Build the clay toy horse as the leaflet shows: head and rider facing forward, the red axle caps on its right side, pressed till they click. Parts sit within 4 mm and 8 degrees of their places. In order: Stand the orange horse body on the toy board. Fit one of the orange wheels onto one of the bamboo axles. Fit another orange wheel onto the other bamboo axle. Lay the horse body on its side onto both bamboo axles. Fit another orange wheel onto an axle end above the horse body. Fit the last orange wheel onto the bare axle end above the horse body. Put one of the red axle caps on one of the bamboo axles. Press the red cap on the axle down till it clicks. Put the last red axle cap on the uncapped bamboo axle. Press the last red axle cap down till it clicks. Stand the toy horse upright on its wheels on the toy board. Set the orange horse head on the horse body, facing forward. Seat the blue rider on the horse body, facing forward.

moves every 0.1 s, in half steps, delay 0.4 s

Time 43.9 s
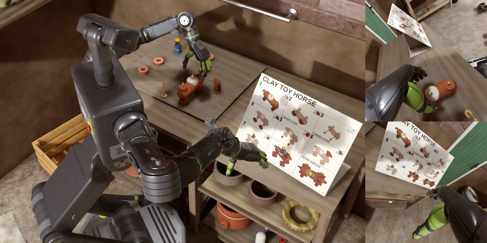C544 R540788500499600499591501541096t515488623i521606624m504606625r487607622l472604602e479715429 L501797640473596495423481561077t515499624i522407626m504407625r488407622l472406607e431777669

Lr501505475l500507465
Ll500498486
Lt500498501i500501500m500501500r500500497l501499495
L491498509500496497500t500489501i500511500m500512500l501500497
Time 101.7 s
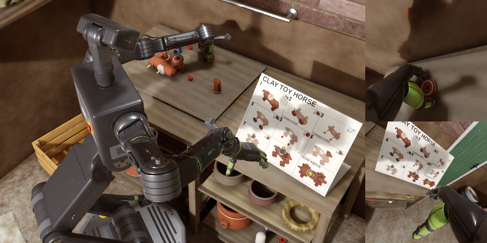C544 R541788500499600499591501541096t515488623i521606624m504606625r487607622l472604602e478714429 L521831713499600500493500400049t516484624i524420625m506420625r490460559l479460553e448780661

hold
L497498500
Lr500499499l500499499
hold
L497492500
L497482500
L488466497502498499500
L471450494502494496500
L447442489504492495500
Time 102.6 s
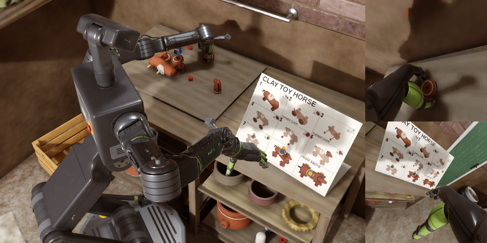C544 R541788500499600499591501541096t515488623i521606624m504606625r487607622l472604602e478714429 L521831713499600500493500400049t515484624i524420625m506420625r490457556l478458551e448780661

L426440482504488492500
L410442478506486491500
L403444479507486490500
L401454483506486491500e399476524
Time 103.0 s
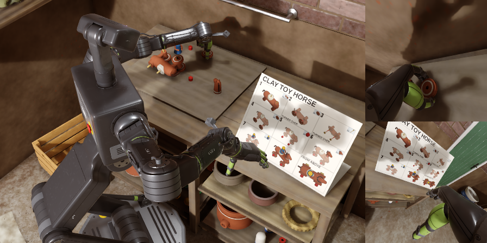C544 R541788500499600499591501541096t515488623i521606624m504606625r487607622l472604602e478714429 L518824712500600501495501400049t515484624i524420625m506420625r490457556l478458551e444779663

L397466488504488492500
L394476493504488492500
L390482495504488492500
L399486497504490492500
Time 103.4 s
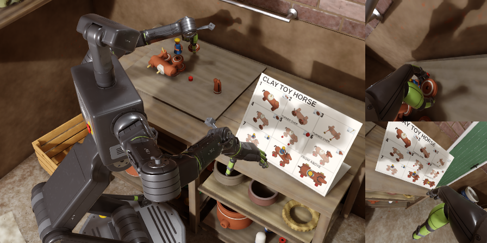C544 R540788500499600499591501541096t515488623i521606624m504606625r487607622l472604602e478714429 L501812708507600507505507400049t515484624i524420625m506420625r490457556l478458551e423778670

L414494498503490493500
L439502497502492496500
L470506499
L490508500
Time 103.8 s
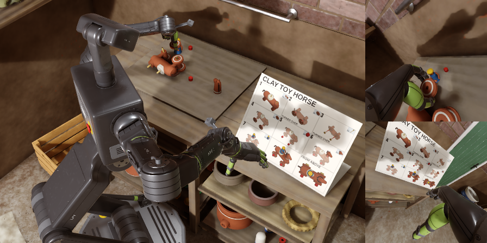C544 R540788500499600499591501541096t515488623i521606624m504606625r487607622l472604602e479714429 L478806707512598512515511402049t515484624i524420625m506420625r490457556l478458551e399769673

hold
hold
hold
hold
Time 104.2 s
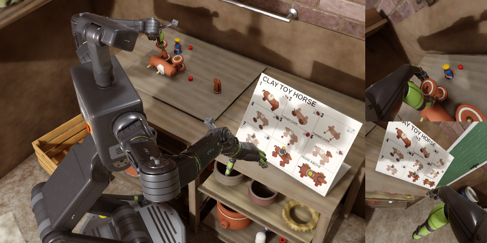C544 R540788500499600499591501541096t515488623i521606624m504606625r487607622l472604602e479714429 L464806706515598515520512403049t515484624i524420625m506420625r490457556l478458551e386755672

hold
hold
hold
L503498500
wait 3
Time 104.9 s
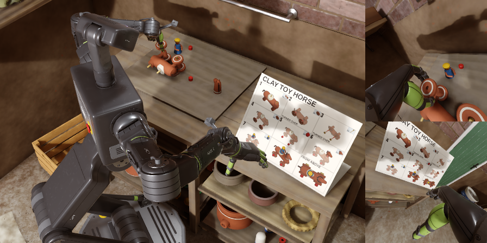C544 R540788500499600499591501541096t515488623i521606624m504606625r487607622l472604602e479714429 L464807706515598515520512403049t515484624i524420625m506420625r490457556l478458551e386755672

L502498499
L503500498
L503504498
L503508500
L503510500
L503508500
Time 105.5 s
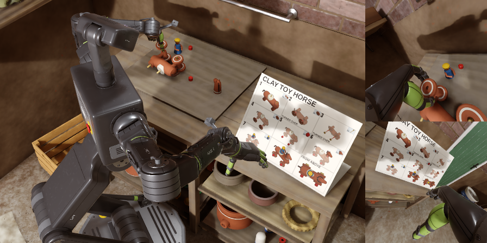C544 R540788500499600499591501541096t515488623i521606624m504606625r487607622l472604602e479714429 L464807707515598515520512403049t515484624i524420625m506420625r490457556l478458551e386756672

L503508500
L503508500
L501510502
L501510502
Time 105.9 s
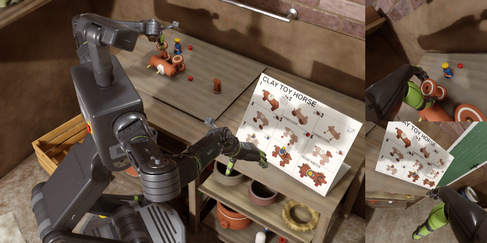C544 R540788500499600499591501541096t515488623i521606624m504606625r487607622l472604602e479714429 L465809707515598515520512403049t515484624i524420625m506420625r490457556l478458551e387757672

L503508500
L503508500
L501508502
L501508502
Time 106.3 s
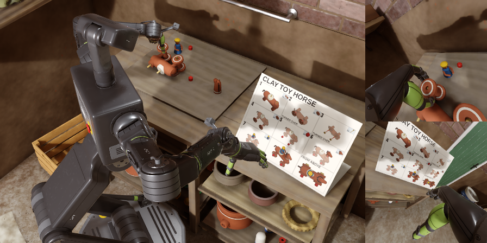C544 R540788500499600499591501541096t515488623i521606624m504606625r487607622l472604602e479714429 L466811707515598515520512403049t515484624i524420625m506420625r490457556l478458551e387758672

L503508500
L503506500
L503504500
L500500500
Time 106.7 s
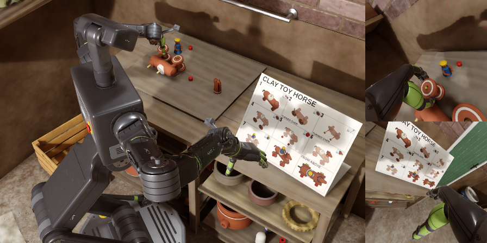C544 R540788500499600499591501541096t515488623i521606624m504606625r487607622l472604602e479714429 L466813707515598515520512403049t515484624i524420625m506420625r490457556l478458551e388760672

hold
hold
hold
hold
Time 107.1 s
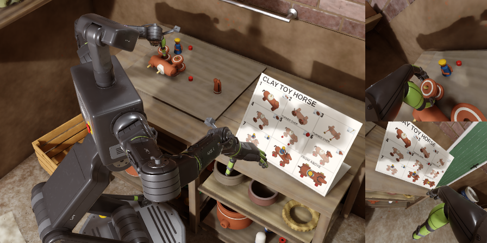C544 R540788500499600499591501541096t515488623i521606624m504606625r487607622l472604602e479714429 L466815708515598515520512403049t515484624i524420625m506420625r490457556l478458551e388761672

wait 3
Lt501491499i500504500m500504499
Lt500499500i500501500m500501500
Lt500502500i500498500m500498500
Lt500504500i500496500m500496500
Lt500504500i500495500m500495500
Li500497500m500497500
Lt500503500i499500500m500499500r500502503l500501501
Li500501500m500501500r500502506l501502505
L500492497r500502506l500502504
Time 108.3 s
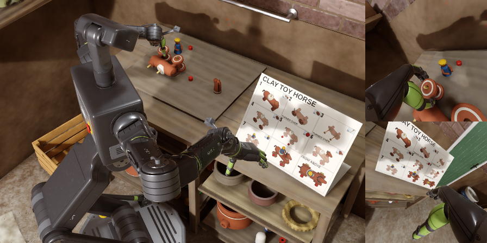C544 R540788500499600499591501541096t515488623i521606624m504606625r487607622l472604602e479714429 L466815708515598515520512403054t515487624i524417625m506418625r490457556l478458551e388761672

L498482497r500500503l501502506
L504472502498502501500t500488500i500512500m500511500r500500505l501501505
L520462510496506505500m500512500
L542464524494512509500t500489500i500511500m500511500
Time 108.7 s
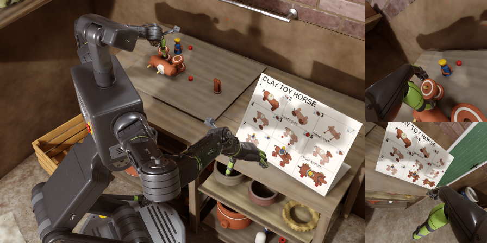C544 R540788500499600499591501541096t515488623i521606624m504606625r487607622l472604602e479714429 L466815708515598515520512403060t515490624i523415625m506415625r490459559l478459552e388761672

L566472544492518513500t501496499i500502499m500502499
L580484553491520514500t500498500i500502500m500502500
L585496557491522514500t500497499i500503499m500503499
L578516557494520512500t500499500i500502500m500502500
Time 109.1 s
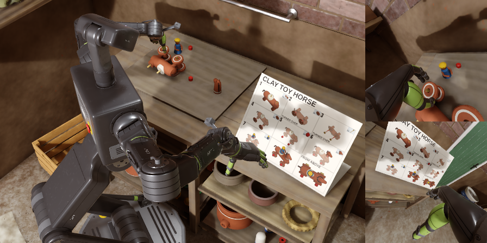C544 R540788500499600499591501541096t515488623i521606624m504606625r487607622l472604602e479714429 L468809708514598513518511402044t515483625i524424626m506424625r490460565l479461559e389761672

L569538558496514508500t500495499i500502499m500502499
L557554555496510505500t500501501i500499501m500499501
L547560548498508504500
L532552534501504502500
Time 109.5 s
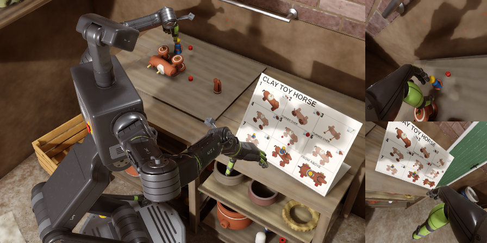C544 R540788500499600499591501541096t515488623i521606624m504606625r487607622l472604602e479714429 L484806719505600504503504400034t515478624i524428625m506428625r490460566l479461559e409772673

L516536518503502500500t500501500
L504518509503500500500
hold
L497500500
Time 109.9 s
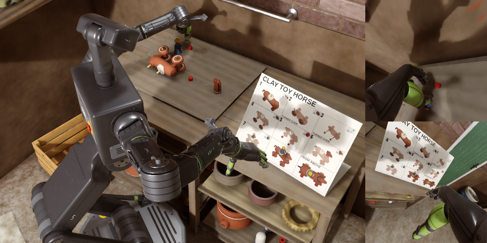C544 R540788500499600499591501541096t515488623i521606624m504606625r487607622l472604602e479714429 L497817730499600499493499400033t515477624i524429625m506429625r490460566l479461559e428776670

hold
hold
hold
hold
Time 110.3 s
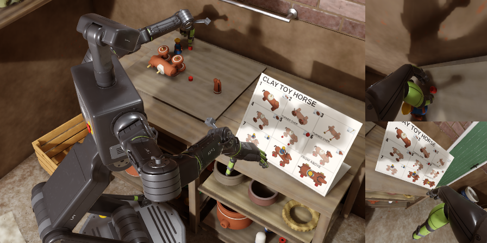C544 R540788500499600499591501541096t515488623i521606624m504606625r487607622l472604602e479714429 L499822733499600500493500400034t515478625i524429626m506429626r490460566l479461559e432777669

hold
L497496500
hold
L497498500
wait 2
L499504498
L499512498
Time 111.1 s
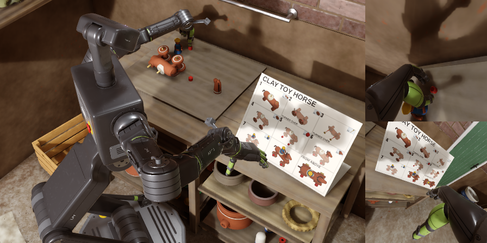C544 R540788500499600499591501541096t515488623i521606624m504606625r487607622l472604602e479714429 L499822733499600500493500400034t515478624i524429626m506429626r490460566l479461559e432777669

L499524498
L499532498
L499528498
L499518498
hold
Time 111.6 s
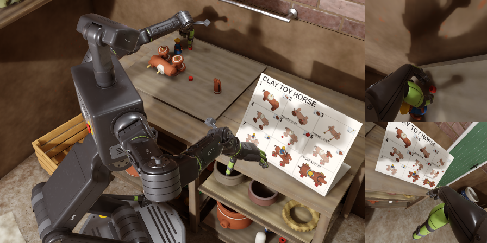C544 R540788500499600499591501541096t515488623i521606624m504606625r487607622l472604602e479714429 L499824733499600500493500400034t515478624i524429626m506429626r490460566l479461559e432778668

hold
Lt500495500i500506500m500506500
hold
L500498500t500495500i500506500m500506500
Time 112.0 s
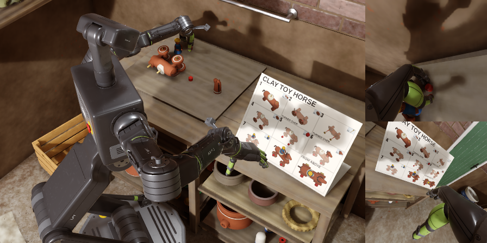C544 R540788500499600499591501541096t515488623i521606624m504606625r487607622l472604602e479714429 L499830733499600500493500400034t515478624i524429626m506429626r490460566l479461559e432780667

Lt500495500i500507500m500506500
Lt500495500i500506500m500506500
Li500507500m500506500
Lt500495500i500507500m500506500
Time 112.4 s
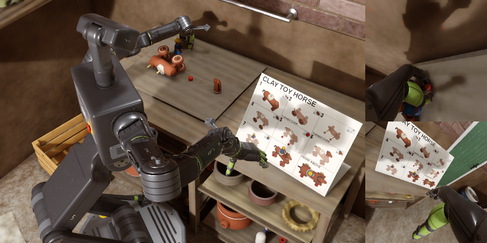C544 R540788500499600499591501541096t515488623i521606624m504606625r487607622l472604602e479714429 L499830733499600500493500400025t515474625i524434626m506434626r490460566l479461559e432780667

Lt500498499i500502499m500502499
Lt501490497i499504498m500504498r500500499l500500499
Lt502483494i498506497m500506496r500500497l500500497
Lt502479493i498509497m500509496
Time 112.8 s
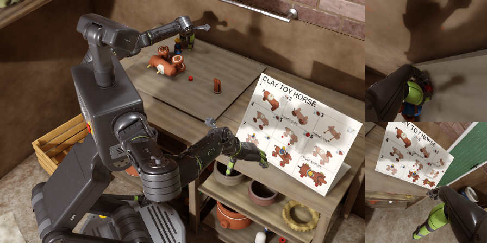C544 R540788500499600499591501541096t515488623i521606624m504606625r487607622l472604602e479714429 L499830733499600500493500400015t515470625i524440626m506439626r490460566l479461559e432780667

Lt502481494r500500497
Li498510497r500500497l501499497
hold
Lm499510496r500500497
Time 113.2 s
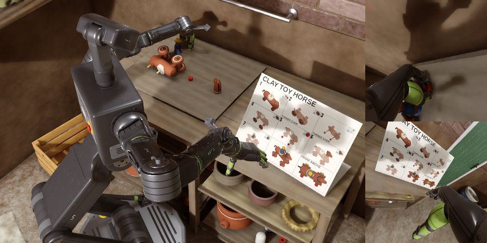C544 R540788500499600499591501541096t515488623i521606624m504606625r487607622l472604602e479714429 L499830733499600500493500400013t515468624i524441626m506440626r490460564l479461558e432780667

L499496498r500499497l500500498
L497488500
L496476498
L489454491502504499500t501481494r500499498l500499498e471484514
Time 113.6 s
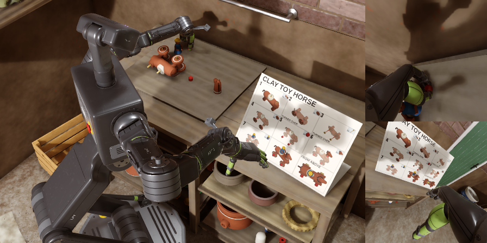C544 R540788500499600499591501541096t515488623i521606624m504606625r487607622l472604602e479714429 L499830733499600500493500400012t515468624i524441626m506440626r490460561l479460554e432780667

L478436484505510496500e444480521
L464424474508518494500
L455418466510524493500r499499499l500499499
L448418459511526495500
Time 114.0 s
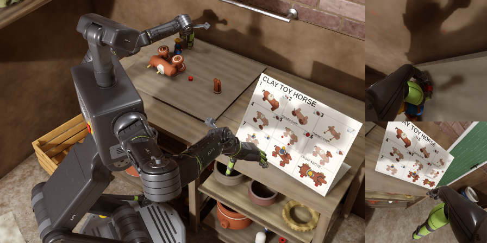C544 R541788500499600499591501541096t515488623i521606624m504606625r487607622l472604602e479714429 L498827733499600500492500400012t515468624i524441626m506441626r490459558l479460553e432779668

L444424457511528495500
L438444451511528492500
L430464444511528492500
L426480438511528492500
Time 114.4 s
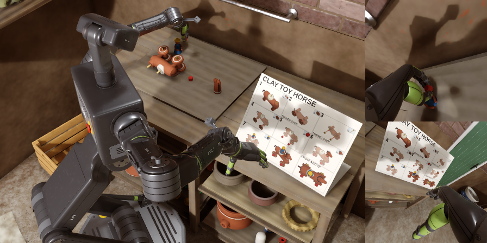C544 R540788500499600499591501541096t515488623i521606624m504606625r487607622l472604602e479714429 L491810727504600507478508403012t515468624i524442626m506440626r490458556l478459551e415774672

L426492435510526493500e408334461
L436504442506522495500e440374457
L448510459504518495500
L472514478
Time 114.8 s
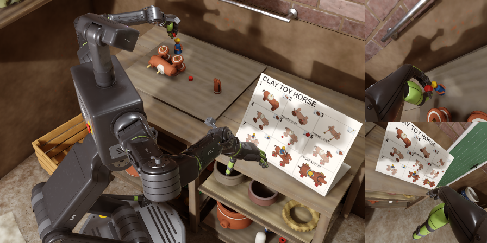C544 R540788500499600499591501541096t515488623i521606624m504606625r487607622l472604602e479714429 L477800716512598516459519411012t515468624i524442626m506440626r490457556l478458551e389758673

L490514493500504500500
L499508498
hold
hold
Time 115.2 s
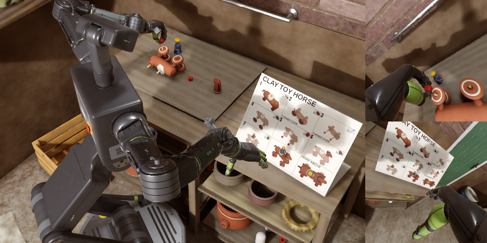C544 R540788499499600499591501541096t515488623i521606624m504606625r487607622l472604602e478714429 L464801706518597519448526419012t515468624i524442626m506440626r490457556l478458551e374731665

hold
hold
hold
hold
L503500500
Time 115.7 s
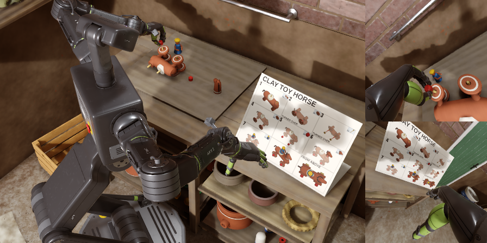C544 R540788500499600499591501541096t515488623i521606624m504606625r487607622l472604602e478714429 L464802705518597518447525419012t515468624i524442626m506440626r490457556l478458551e373730664

hold
L503500500
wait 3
L500502500
L500506500
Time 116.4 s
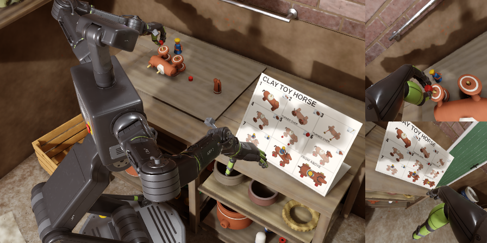C544 R540788500499600499591501541096t515488623i521606624m504606625r487607622l472604602e478714429 L464802706518597518447525419012t515468624i524442626m506440626r490457556l478458551e373730664

L501508502
L502508503
L504508502
L503510500
L503510500
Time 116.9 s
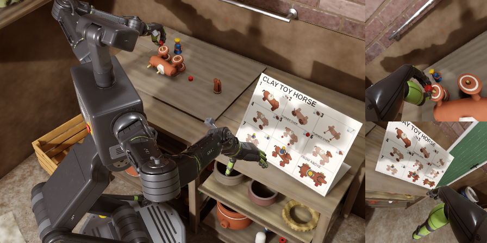C544 R540788500499600499591501541096t515488623i521606624m504606625r487607622l472604602e478714429 L464803706518597518447525419012t515468624i524442626m506440626r490457556l478458551e374731664

L503510500
L501510502
L502510503
L504508502
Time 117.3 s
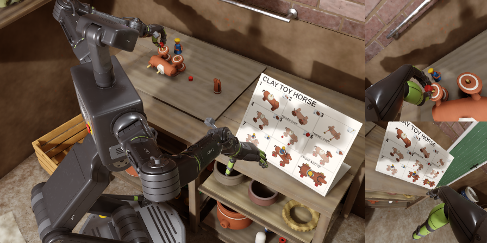C544 R540788500499600499591501541096t515488623i521606624m504606625r487607622l472604602e478714429 L464806706518597518447525419012t515468624i524442626m506440626r490457556l478458551e374733665

L503508500
L503508500
L503508500
L502508503
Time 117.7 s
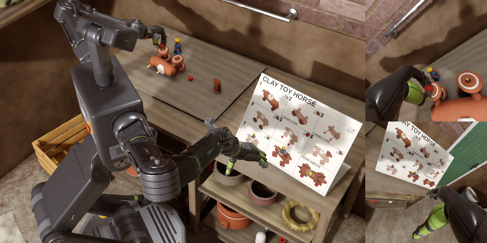C544 R540788500499600499591501541096t515488623i521606624m504606625r487607622l472604602e478714429 L465808707518597518447525419012t515468624i524442626m506440626r490457556l478458551e375734666

L501508502
L502506499
L502498499
hold
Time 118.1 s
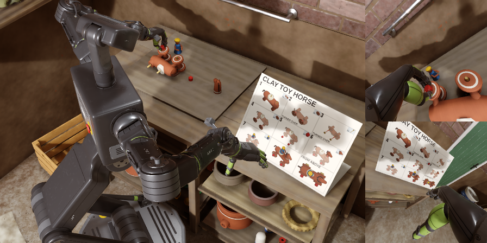C544 R540788500499600499591501541096t515488623i521606624m504606625r487607622l472604602e478714429 L465810707518597518447525419012t515468624i524442626m506440626r490457556l478458551e376736667

hold
hold
hold
hold
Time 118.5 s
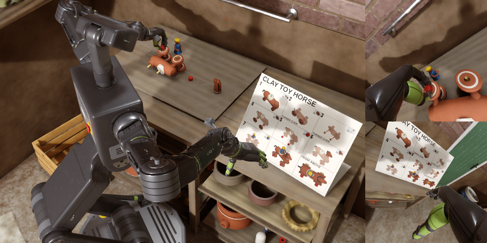C544 R540788500499600499591501541096t515488623i521606624m504606625r487607622l472604602e478714429 L465810707518597519447525419012t515468624i524442626m506440626r490457556l478458551e376736667

Lt500491497i499505498m500505498
Lt499500500i500501500m500501500
Lt500502500i500498500m500498500
Lt500504500i500495500m500496500
Li500495500m500495500
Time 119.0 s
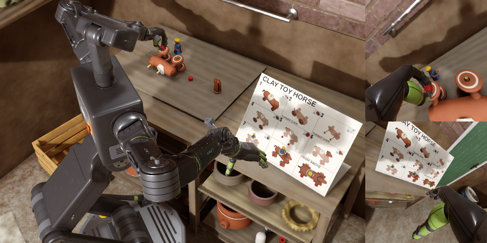C544 R540788500499600499591501541096t515488623i521606624m504606625r487607622l472604602e478714429 L465810707518597518447525419012t515468624i524442626m506440626r490457556l478458551e376736667

Lt500503500
Lt501500500i500496500r500502503l500501501
Li500498499m500499499r500502506l501502506
L499494498t500498500r500502506l500501504
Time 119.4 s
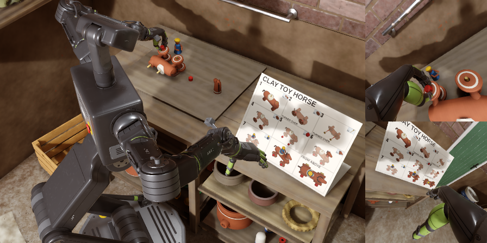C544 R540788500499600499591501541096t515488623i521606624m504606625r487607622l472604602e478714429 L465810707518597518447525419017t515471624i524440626m506438626r490457556l478458551e376736667

L495484494t500499500r500500503l500501503
L494476492r500500502l501502503
L493478493r500500502l501502503
L496486495r500501503
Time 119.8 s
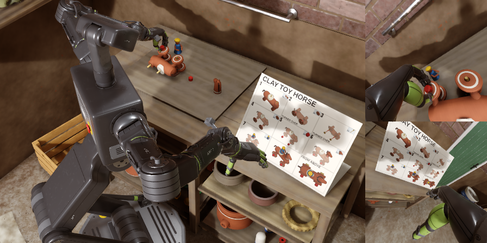C544 R540788500499600499591501541096t515488623i521606624m504606625r487607622l472604602e478714429 L465811707518597518447525419023t515473624i524435626m506435626r490459559l478460552e376736667

L499492498r500500502
Lr500500502l500499501
hold
Lt500495500i500504500m500504500l500499501
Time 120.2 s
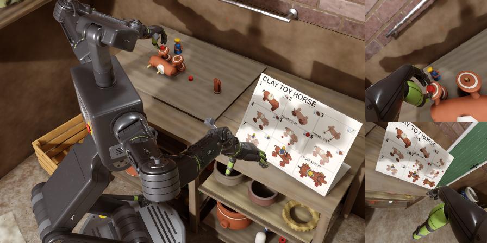C544 R540788500499600499591501541096t515488623i521606624m504606625r487607622l472604602e478714429 L464807706518597518447526419023t515472624i524434625m506434625r490460563l479462557e374733665

hold
Lt500495500m500504500
Lt500495500i500504500m500504500
Lt500496500i500504500m500504500
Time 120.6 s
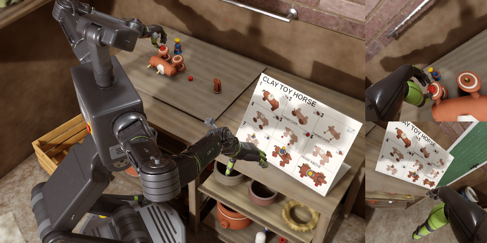C544 R540788500499600499591501541096t515488623i521606624m504606625r487607622l472604602e478714429 L464806706518597518447525419022t515472624i524435625m506434625r490460566l478461559e374732665

Lt500496500i500504500m500504500
Lt500496500i500504500m500505500
Lt500496500i500504500m500505500
Lt500495500i500504500m500505500
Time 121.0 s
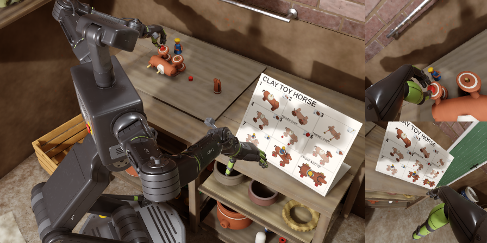C544 R540788500499600499591501541096t515488623i521606624m504606625r487607622l472604602e478714429 L464806706518597518447525419011t515465624i524440625m506440625r490460566l478461559e374732665

Lt500495500i500505500m500505500
L501502502i500505500
L501508502t500495498i499502499m500502499
L503510500t501488496i498505498m500505497r500499498l501500498
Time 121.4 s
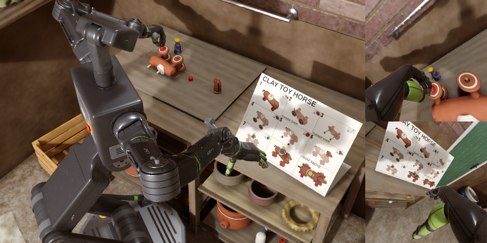C544 R540788500499600499591501541096t515488623i521606624m504606625r487607622l472604602e478714429 L464806706518597518447525419001t515461625i524445625m506446625r490460566l478461559e374732665

L503508500t501488496r500500497
L501512502t500493498i499503499m500503499l501500497
L502514503t500493498r500500497
L502518503l500499498
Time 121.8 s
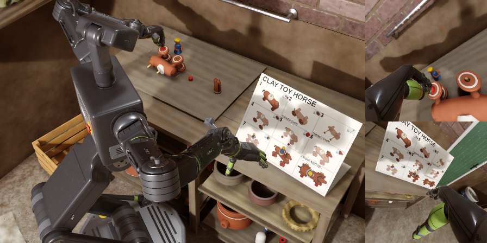C544 R540788500499600499591501541096t515488623i521606624m504606625r487607622l472604602e478714429 L464807706518597519447526419000t515458624i524448625m506449625r490460566l478461559e374733665

L502520503r500499498
L502524503
L504524502
L504526502
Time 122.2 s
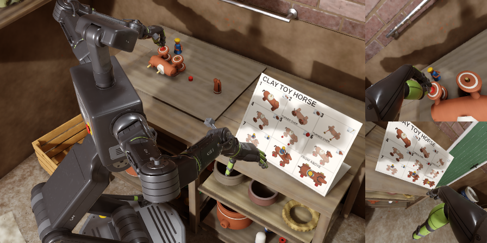C544 R540788499499600500591501541096t515488623i521606624m504606625r487607622l472604602e479714429 L464807706519596519447526419000t515456624i523447625m506450624r490460562l479461556e374734665

L502528503
L498518501
L496500498
L498492497t500495498i500502499m500501500r500500501l500500501
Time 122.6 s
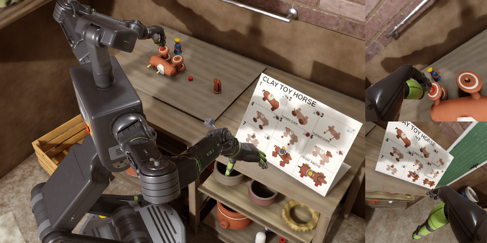C544 R540788499499600500591501541096t515488623i521606624m504606625r487607622l472604602e479714429 L464807706519596520447527420000t515456624i523447625m506450624r490459561l479460555e375734666

L499492498t500504500i500496500m500494501r500500502l500500502
Lt500514500i501488501m500487500r500501504l500500503
Lt500517500i501486501m500486500l500500502
Li500490500m500489500r500500502l500500502
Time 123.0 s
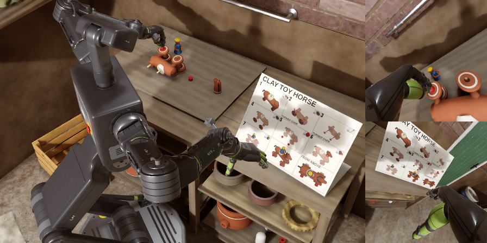C544 R540788500499600499591501541096t515488623i521606624m504606625r487607622l472604602e479715429 L464807706518597519447525419000t515456624i523447625m506449625r490459561l479460555e374734665

Lr500500502
Lr500500501
Li500499500l501501501
hold
